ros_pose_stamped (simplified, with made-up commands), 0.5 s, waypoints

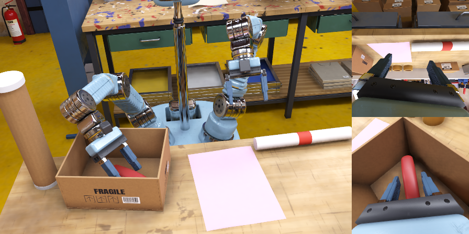R 662 -201 918, 47 51 -72, 74 -67 1, 56. L 459 174 987, 65 1 -76, 14 98 13, 94. Camera 1329 -75 1569, -81 2 -58, 7 100 -6
right_pose: {position: {x: 0.6617, y: -0.2012, z: 0.9185}, orientation: {x: -0.848, y: -0.378, z: -0.341, w: 0.148}}
right_gripper: {position: 0.0565}
left_pose: {position: {x: 0.4588, y: 0.1736, z: 0.9873}, orientation: {x: 0.088, y: 0.934, z: 0.037, w: 0.344}}
left_gripper: {position: 0.0938}

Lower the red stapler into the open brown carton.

right_pose: {position: {x: 0.6349, y: -0.2002, z: 1.0106}, orientation: {x: -0.821, y: -0.311, z: -0.456, w: 0.147}}
right_gripper: {position: 0.0940}
left_pose: {position: {x: 0.4583, y: 0.1737, z: 0.9876}, orientation: {x: 0.088, y: 0.934, z: 0.037, w: 0.344}}
